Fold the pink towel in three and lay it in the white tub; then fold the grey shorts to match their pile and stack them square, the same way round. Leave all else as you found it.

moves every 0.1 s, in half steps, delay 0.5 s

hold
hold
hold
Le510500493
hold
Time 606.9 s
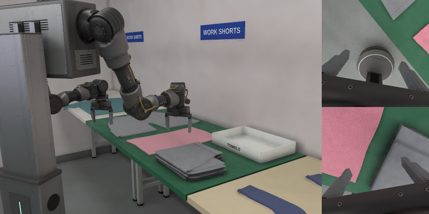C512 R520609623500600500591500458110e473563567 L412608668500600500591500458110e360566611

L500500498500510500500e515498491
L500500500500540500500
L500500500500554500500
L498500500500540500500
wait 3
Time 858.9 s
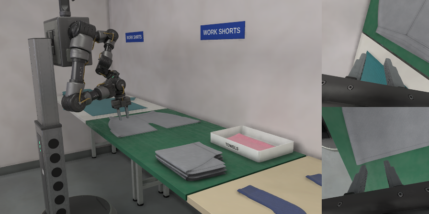C512 R437612696508600506586490551041e381570636 L423576820562567541449574456040e404485826

hold
hold
R500500500
hold
hold
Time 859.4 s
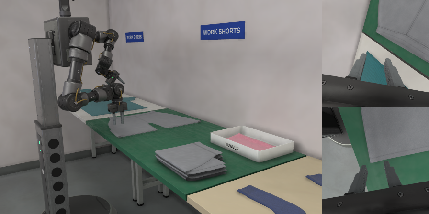C512 R431617692500600500586500551037e378569635 L423576820562567541449574456040e404485826

hold
hold
R498498500
hold
R498498500
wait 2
L500500498
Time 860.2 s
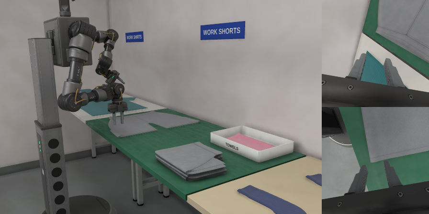C512 R431617692500600500586500551037e378569636 L423576820562567541449574456040e404485826

L500504492498502500500
L501510480496502500500
L502518468494504502500e492520508
L503524452490506501500e487528509
L501528440488506501500e487538515
L502532424484508501500e488546507
L503532412482508501500e488556507
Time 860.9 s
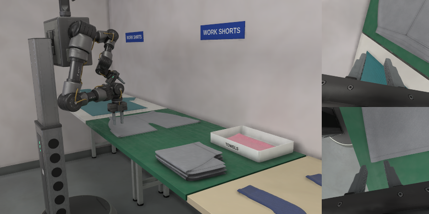C512 R431616692500600500586500551037e378569636 L423577819563567540449574456040e405486825

L505532402478508499500e481560509
L508526392478510497500e478568507
L510518390476508495500e471572508
L512510390476506495500e466578506
L518502393476504493500e460582504
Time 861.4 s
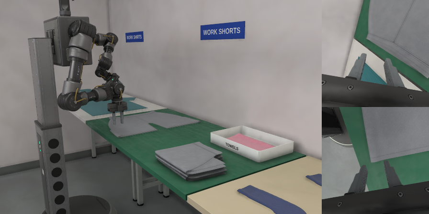C512 R431616692500600500586500551037e378569636 L424583805563571530446569452040e402495827

L521494403478502491500e450586501
L527486415480498491500e446590501
L530478436483492489500e438588499
L532472456485488489500e432586494
L533472482488484491500e428584492
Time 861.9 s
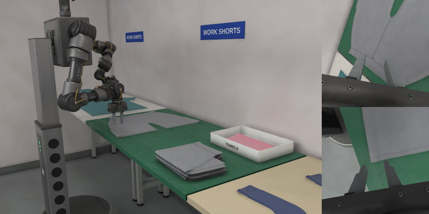C512 R431616692500600500586500551037e378569636 L427589780566574513444560443040e395513828

L534472504494482494500e424584490
L535474524500482494500e425574478
L534474538508484498500e431572472
L536472544512486501500e440564463
L532474544516490505500e451558453
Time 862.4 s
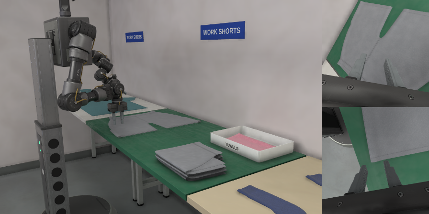C512 R431616692500600500586500551037e378569636 L433586765571570506451556433040e383531828

L528478544518494509500e465552446
L522484543517498513500e471546440
L514490545517500517500e475542439
L503500546515502521500e475538437
L493510548513502527500e475536437
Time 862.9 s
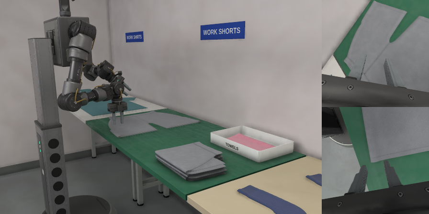C512 R431616692500600500586500551037e378569636 L442581771570569517462557428040e364551821

L481522549508504531500e474532434
L471532546506504532500e473528438
L459542546502506534500e471524440
L450548543498508534500e471522440
L442554539494510534500e469520440
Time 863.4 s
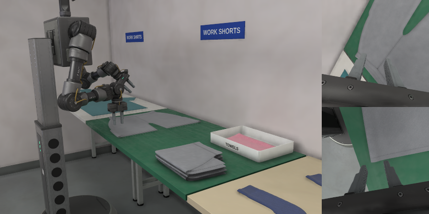C512 R431616692500600500586500551037e378569636 L446578783559575528454561436040e354565802

L434558532492510534500e469516442
L431560524490510534500e471512446
L427560518488512531500e471510448
L427556512486512527500e473508452
L427552508485510525500e474506457
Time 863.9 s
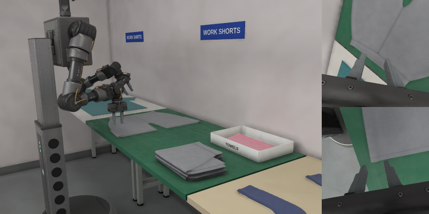C512 R431616692500600500586500551037e378569636 L437588794538589527435546440040e347571786

L434546502485510521500e478504461
L438542499485508519500e480504467
L444536497487508515500
L452530497489506513500
L462524496491506510500
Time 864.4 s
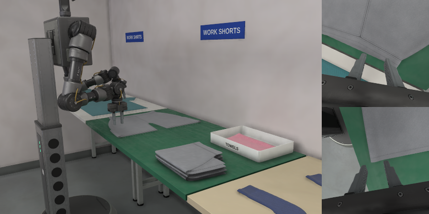C512 R431616692500600500586500551037e378569636 L420602799516598515420522443040e340574774

L470518496494504508500
L480510497496502506500
hold
hold
hold
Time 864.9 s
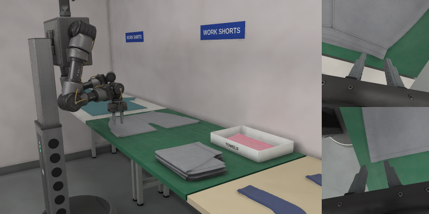C512 R431616692500600500586500551037e378569636 L406611799503600503415504448040e336574766

L500500500
hold
L498500500
L498500502
hold
hold
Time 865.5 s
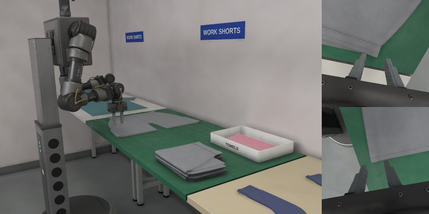C512 R431616692500600500586500551037e378569636 L403613798500600500414500449040e335574765

hold
R500508500 L500510500
R500518502 L500520502500500500503
R500526502 L500530502
R502530502 L500534504
R502532502 L500540504498502500495
R502534502 L500542504498500498494
R502536504500500498500 L502544504500500498500
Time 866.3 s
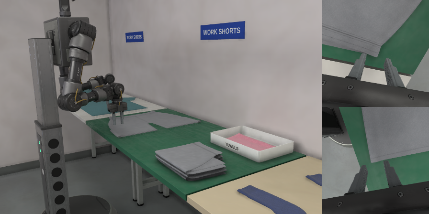C512 R431618692500600500586500551037e378569636 L403615799500600500414500449040e335574765

R502536502 L502544504
R502534502 L500542504
R502532502 L500538504
R502528502 L500532502
R500522502 L502526502
